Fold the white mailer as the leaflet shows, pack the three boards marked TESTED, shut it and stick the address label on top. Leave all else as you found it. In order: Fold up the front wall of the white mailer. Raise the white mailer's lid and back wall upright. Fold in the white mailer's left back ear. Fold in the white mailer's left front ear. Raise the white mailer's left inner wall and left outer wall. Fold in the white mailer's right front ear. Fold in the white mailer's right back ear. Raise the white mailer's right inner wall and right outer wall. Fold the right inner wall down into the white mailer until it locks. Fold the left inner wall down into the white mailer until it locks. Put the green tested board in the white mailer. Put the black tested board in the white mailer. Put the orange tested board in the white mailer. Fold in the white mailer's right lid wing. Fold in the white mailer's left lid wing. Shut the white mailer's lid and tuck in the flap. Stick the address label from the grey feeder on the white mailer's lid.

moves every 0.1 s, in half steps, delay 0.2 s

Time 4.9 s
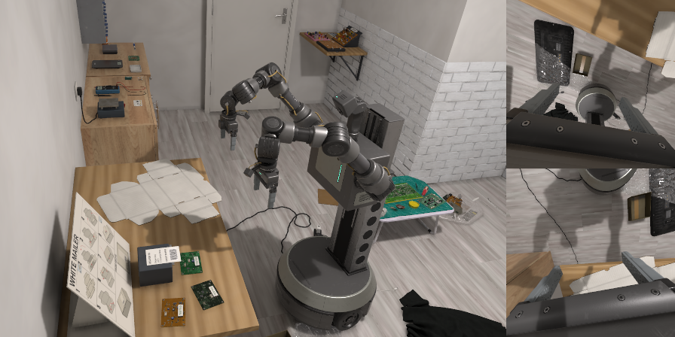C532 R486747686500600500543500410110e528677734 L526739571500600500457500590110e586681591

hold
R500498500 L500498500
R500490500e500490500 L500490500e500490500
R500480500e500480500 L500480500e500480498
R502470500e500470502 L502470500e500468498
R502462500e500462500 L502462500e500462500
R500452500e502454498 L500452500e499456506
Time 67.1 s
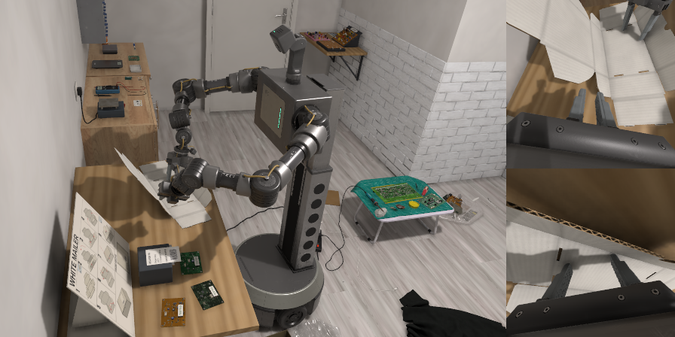C532 R430784653487594467593500462070e428706735 L430756582454573550589540524019e523705538

L489544484457544537500
L488544486457542537497
L488546486455542537500
L485546493458542533495
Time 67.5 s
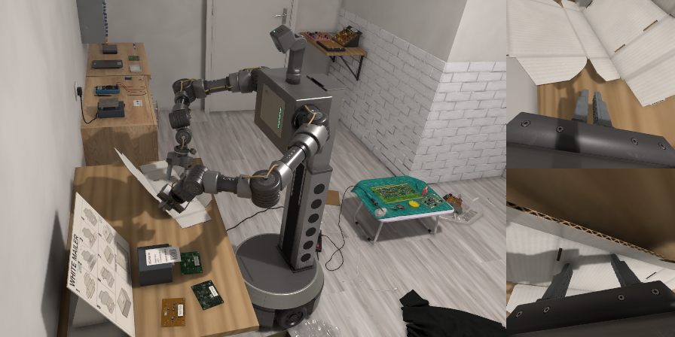C532 R430784653487594467593500462070e428706735 L429765579449575543576562483010e524705538

L482548509462540532500
L477546528471532525500
L476538546485518514500
L477526547495506503500
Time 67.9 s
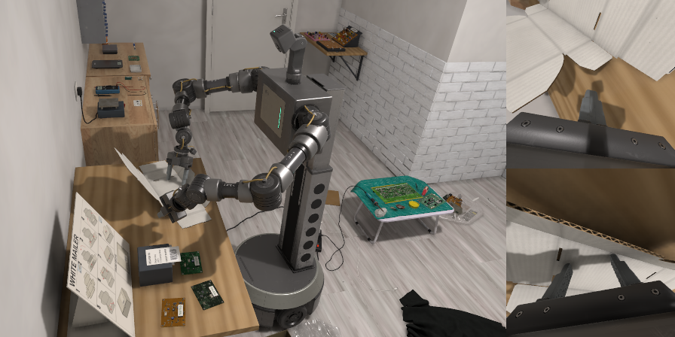C532 R430784653487594467593500462070e428706735 L426774578442573537549567444000e525708538

L487514528
L495506507
hold
hold
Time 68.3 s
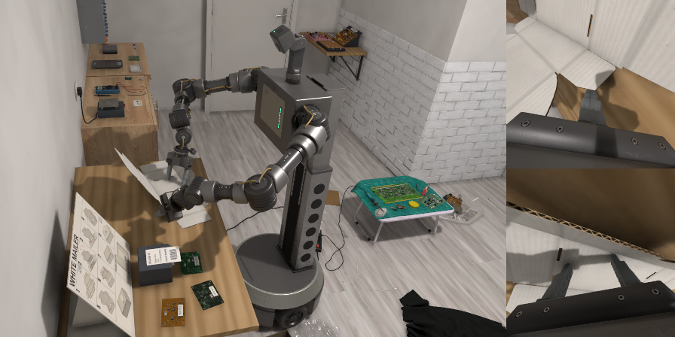C532 R430784653487594467593500462070e428706734 L422779586441572536541565436000e520712542

L516506513
L534510526
L547510533
L549508535
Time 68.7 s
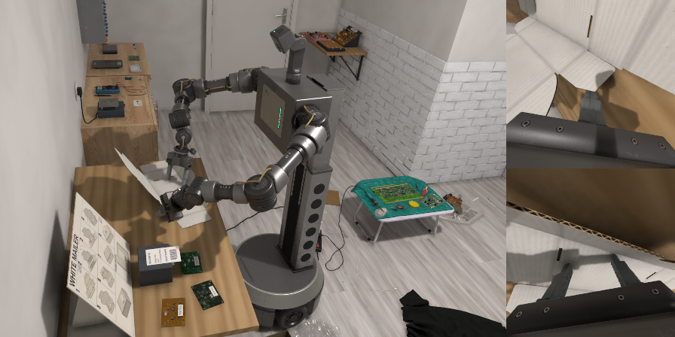C532 R430784653487594467593500462070e428706735 L424779586441572536541565436000e521713542

L552510540
L546508539
L535494543
L528492550e498498500
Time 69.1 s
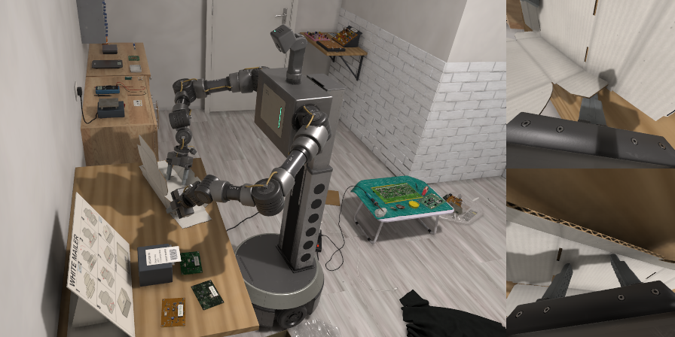C532 R430784653487593467593500462070e428706735 L434779593441572536541565436000e527714539

Re501504496 L512496557
L498498559
L480496555
L467496547
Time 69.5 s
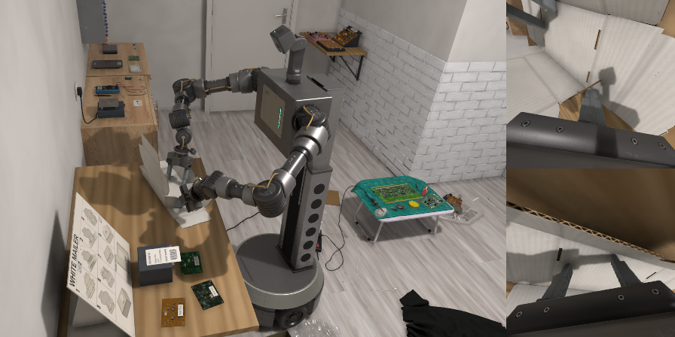C532 R430784653487594467593500462070e428706735 L440778603441572536541565436000e528715539

L459496535
L457500525
L456502517
L457508511
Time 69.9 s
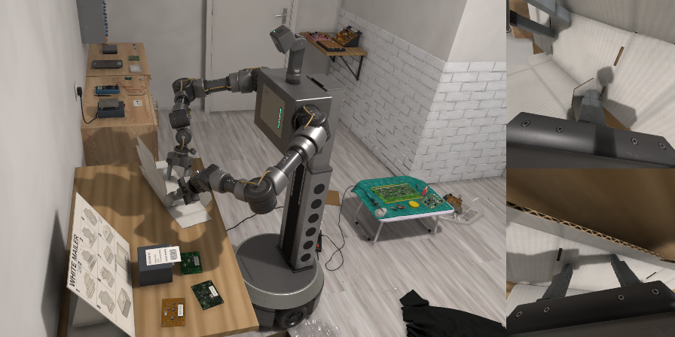C532 R430784653487594467593500462070e427705734 L435777613441572536541565436000e520716544

L458512507
L461514503
L473512503
L492506501
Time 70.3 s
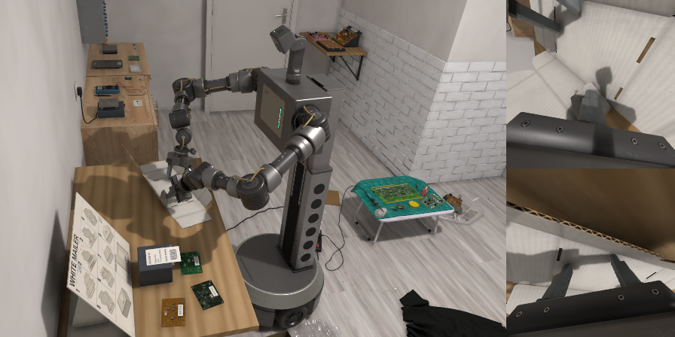C532 R430784653487594467593500462070e427705734 L426778615441572536541565436000e514717550

L525494496
L557484488
L578488471500502498500
L589498457503506494500
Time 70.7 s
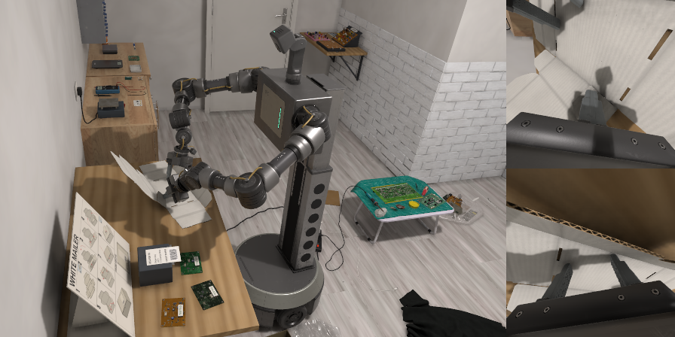C532 R430784653487594467593500462070e427705734 L425778616441572536541565436000e513717550

L596504452506512487500e575478442
L600506453509518481500e572472448
L601506457512522478500e567470455
L603508468512522478500e564476463
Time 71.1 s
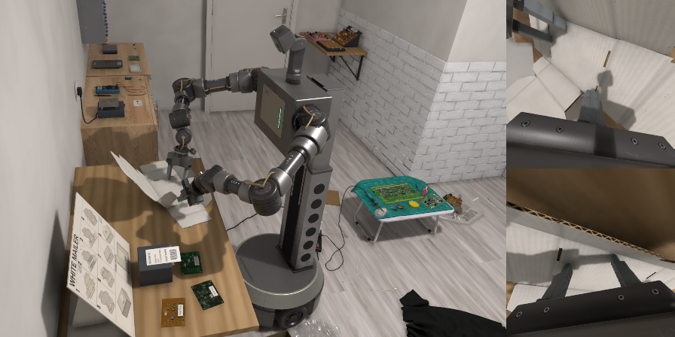C532 R430784653487594467593500462070e427705734 L443776609445574540541565436000e527715539

L604508488509516481500e560484470
L603508514506512487500e554498479
L594510541505506493500e545508488
L577512558503502496500
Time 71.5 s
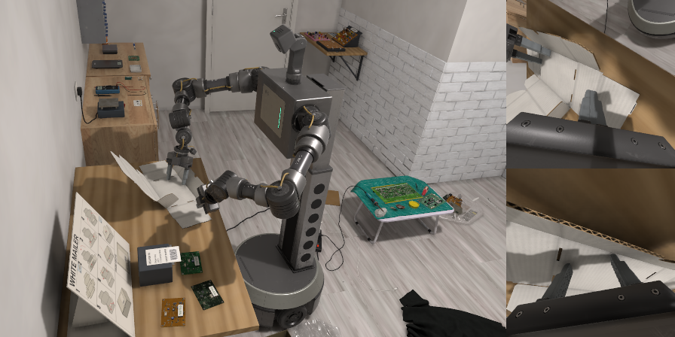C532 R430784653487594467593500462070e427705734 L465777602461577551541564435000e540710531

L533514577
L490516581
L457516547
L447514501
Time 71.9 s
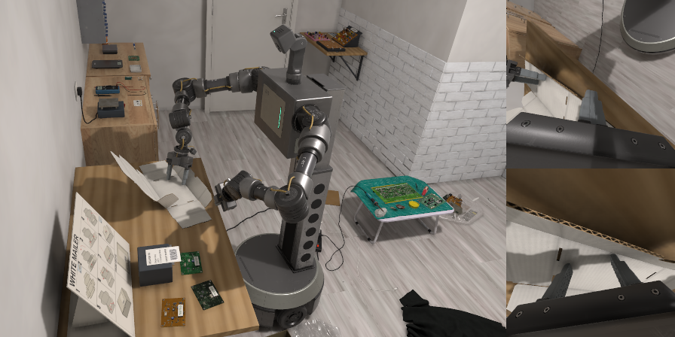C532 R430784653487594467593500462070e428705734 L480779613465577554541564435000e545713531

L446504472
L447494468
L444494470
L442494473
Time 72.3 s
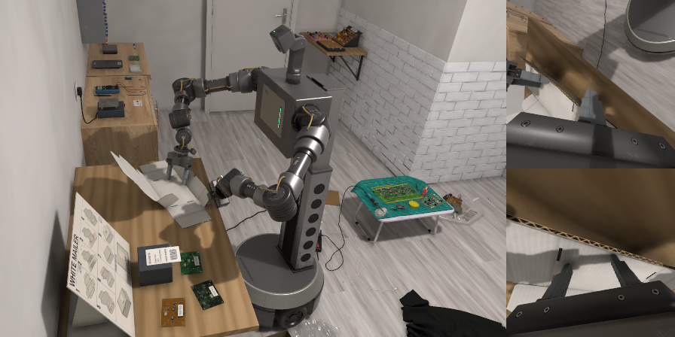C532 R429784653486594467593500462070e428705734 L472780618465576554541564435000e537715535

L440496483
L436500493
L435498509e449490523
L443498522
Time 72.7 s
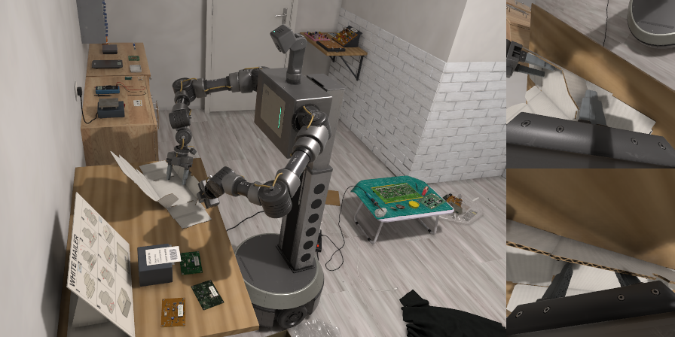C532 R429784653487594467593500462070e428705734 L462778613465577554541564435000e532713536

L455496539
L469496547
L481496549500500500500
L492498545
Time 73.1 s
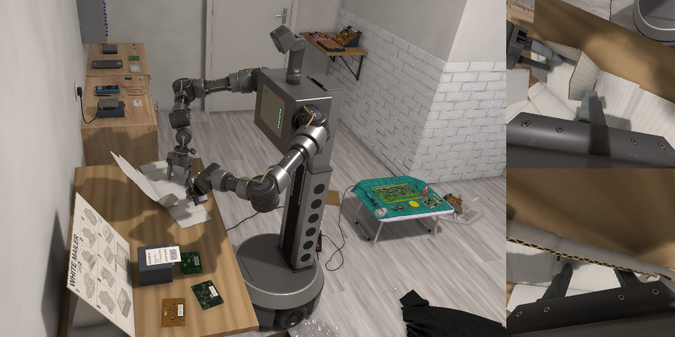C532 R429784653487594467593500462070e427705734 L451777617466577554541564435000e522712541

L501502541
L505508540
L509512538
L512514537
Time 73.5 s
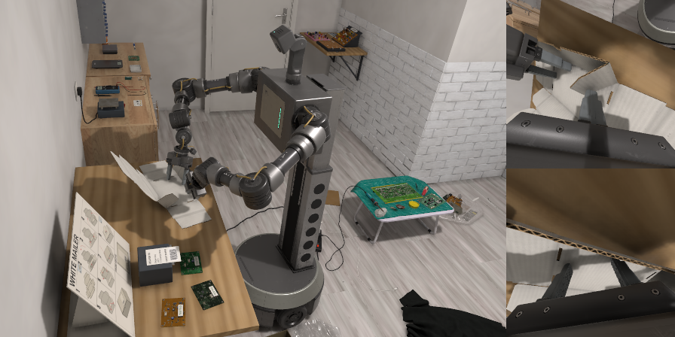C532 R429784653487594467593500462070e427705734 L449777626465577554541564435000e516713546

L506512521
L499504504
L486492473
L480484444
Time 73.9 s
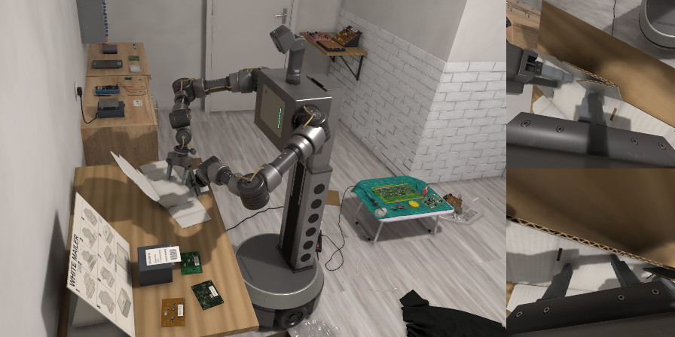C532 R429784653487594467593500462070e427705734 L451779633465577554541564435000e514716549

L486488416
L496494398
L503494391
L507490394498500498511
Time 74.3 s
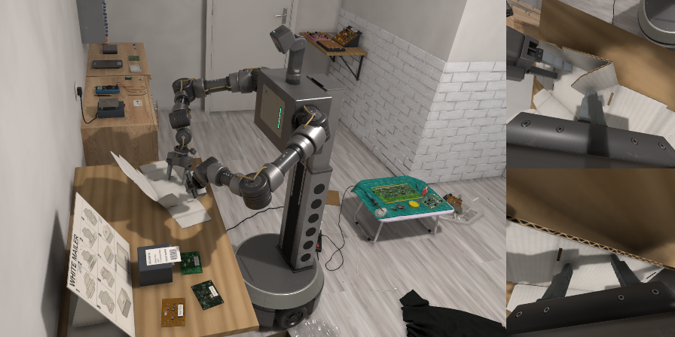C532 R429784653487594467593500462070e427705734 L449776624465577554541564435000e517713545

L513494403489500492500e528456470
L518500420478500486522
L521504441471500481500
L522508455467500478512
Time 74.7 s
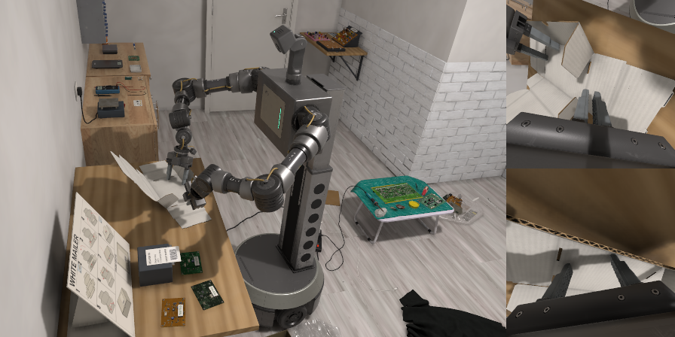C532 R429784653487594467593500462070e427705734 L451775602467579552542562434011e526707537

L522510465467500478500
L522510469467500478512
L521512471467500478500
L519514473467500480507
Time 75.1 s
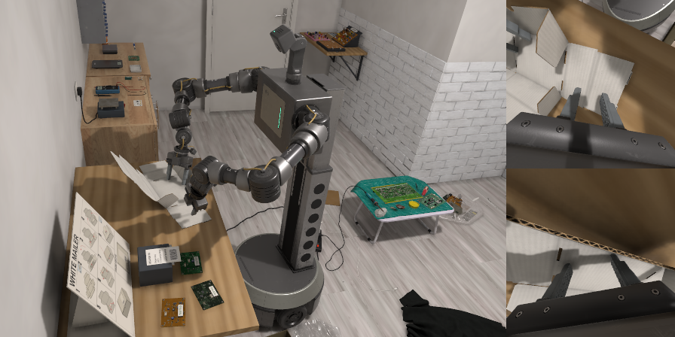C532 R429784653487594467593500462070e428705734 L456775592478592534549540423036e522698538

L516528476473500483500
L511540482478500486500e465496528
L506532489e476496518
L501514496494500497500
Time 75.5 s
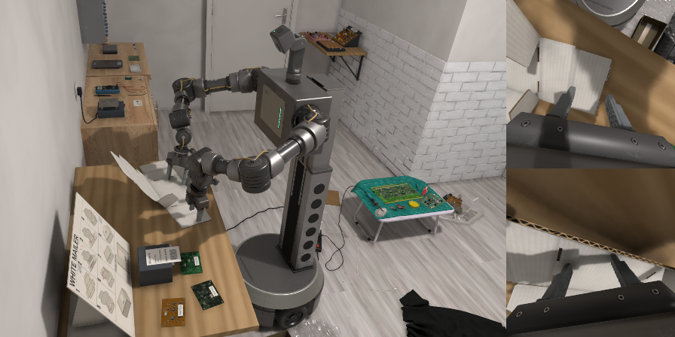C532 R429784653487594467593500462070e427705734 L461778587491599513553516417055e513694543

hold
hold
hold
hold
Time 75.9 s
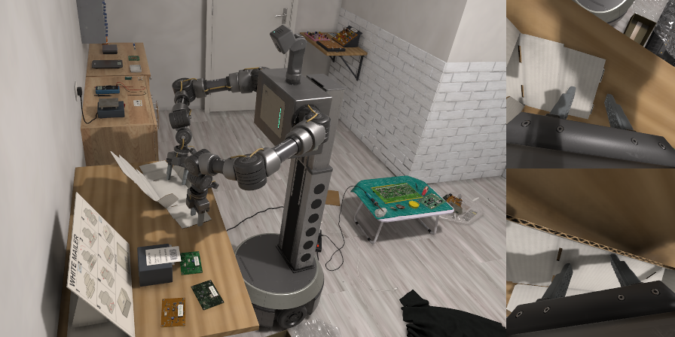C532 R429784653487594467593500462070e427705734 L462782586494600508554509416055e510694545

R502524502 L493510505
R502526502 L490516508
L488522510
L488520508
L490514510
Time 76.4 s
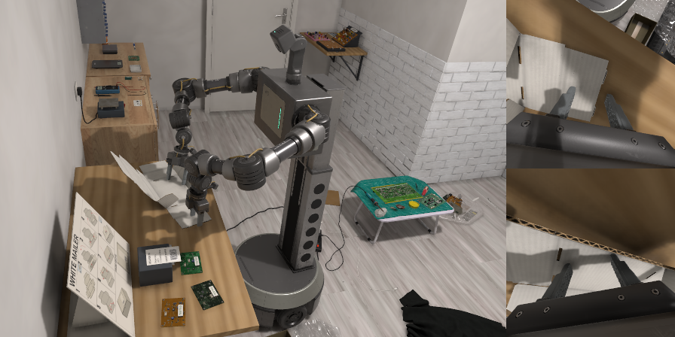C532 R429784653486593467593500462070e427706734 L461784587494600508554509416055e509695546

L487508514
L484508520502502500500
L484506522
L487500516
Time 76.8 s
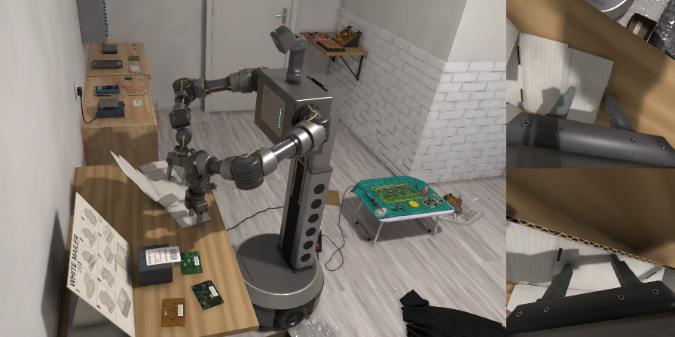C532 R429784653486593467593500462070e427706734 L460785588495600507554508416055e507696548

L490490512
L487478516
L484468520
L481462525e489468506
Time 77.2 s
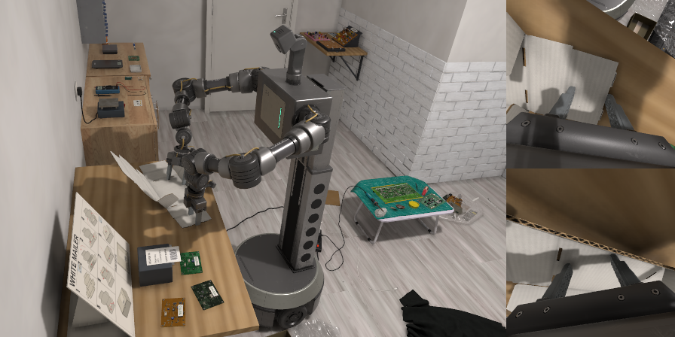C532 R429784653487594468593500462070e427705735 L459784590496600506553507416056e506696550

L478460531e484456511
L476466534e488464512
L479478529
L499514496
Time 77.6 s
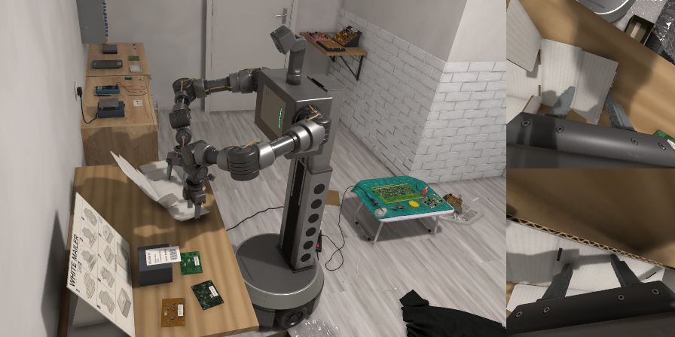C532 R429784653487594468593500462070e427706735 L458776592496600505553507416057e504689551

L521548463
L521566459
L510558477
L493536507
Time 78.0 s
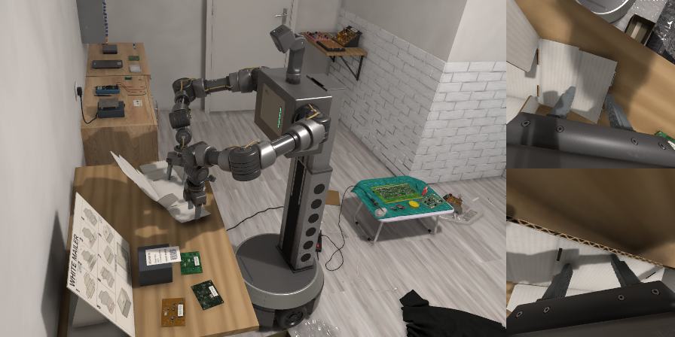C532 R429784653486593467593500462070e428705734 L459779589495600507553508415055e505689550

L484512524
R502526502 L484496524
L490488510
R502526502 L487476514
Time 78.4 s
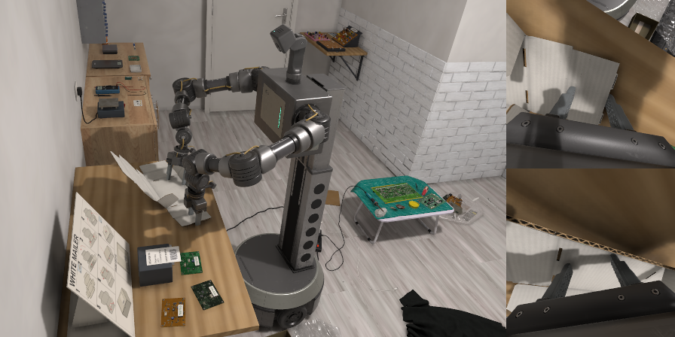C532 R429784653486593467593500462070e428705735 L459785590495600507553508416056e506694549

L485468518
L482464523
L479466527
L476470532
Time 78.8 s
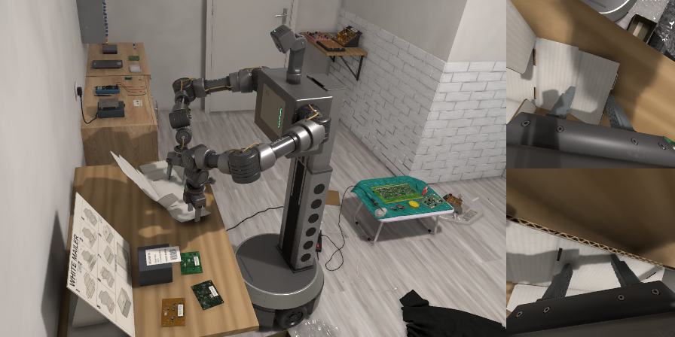C532 R429784653487594467593500462070e428705735 L458780591495600507553508416056e505691550

L474478534504500501481
L481490525
L490504508502500500463
L496510499
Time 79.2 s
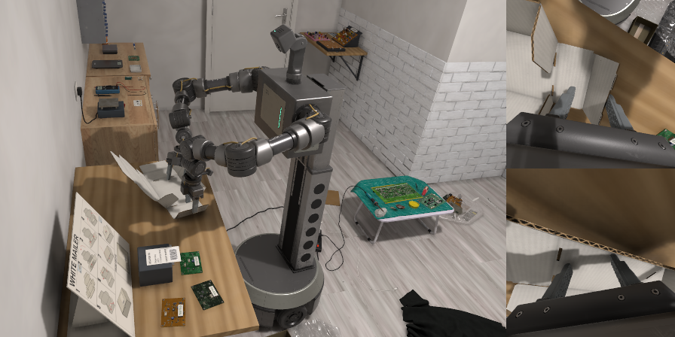C532 R429784653486593467593500462070e428705734 L455774597495600507553509416055e501687554

L498512498
L498508498
hold
L496502499
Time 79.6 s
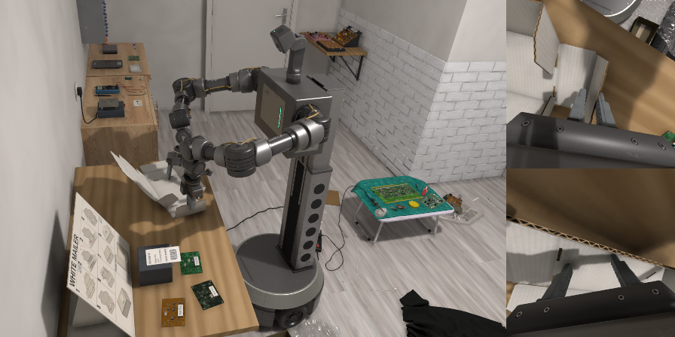C532 R429784653486593467593500462070e428705735 L455775597495600508553509416018e501688554

L496502499500500500481
hold
hold
hold
hold
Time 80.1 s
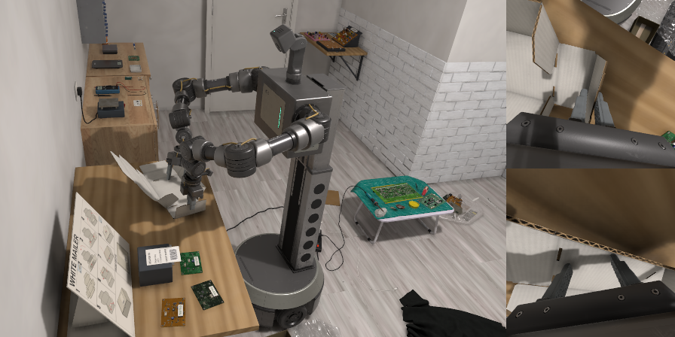C532 R429784653486593467593500462070e428705734 L455775597495600508553509416007e501688554

hold
Re503512494 L496490501e495474503
Re503512494 L493474503500500498505e493454507
L490458510e490448512
